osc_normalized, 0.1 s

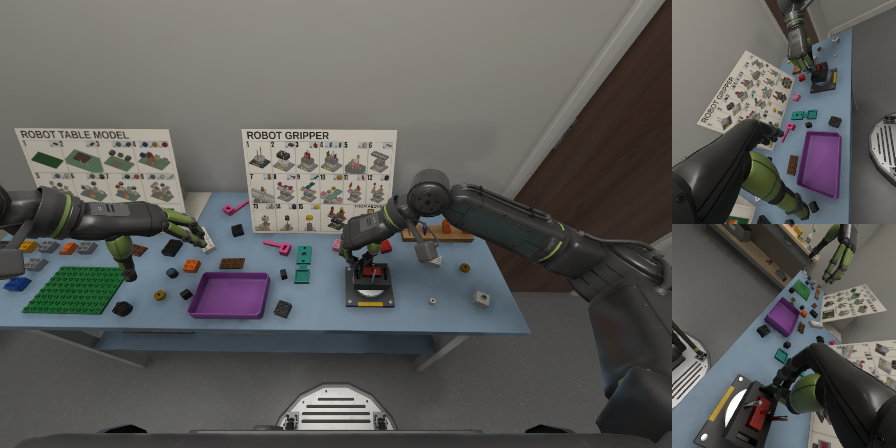R 391 -50 941, 1 0 -100, 2 100 0, 0, tips 15 39 124, 24 53 126, 6 54 125, -10 43 56, -22 42 51. L 337 304 1039, 0 0 -100, -63 77 0, 96, tips 15 12 123, 21 -106 124, 4 -106 125, -13 -107 122, -28 -104 102. Base. Head 0 49. Camera 100 1 1402, 66 0 -75, 0 -100 0

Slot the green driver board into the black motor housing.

[0.000, -0.002, -0.004, 0.013, 0.001, -0.014, 1.00, 0.000, 0.000, 0.000, 0.000, 0.000, 0.000, 0.000, 0.000, 0.000, 0.000, 0.000, 0.000, 0.000, 0.000, 0.000, 0.000, 0.000, 0.000, 0.000, 0.000, 0.000, -1.00, 0.000, 0.000, 0.000, 0.000, 0.000, 0.000, 0.000, 0.000, 0.000, 0.000, 0.000, 0.000, 0.000, 0.000, 0.000, 0.000, 0.000, 0.000, 0.000, 0.000]
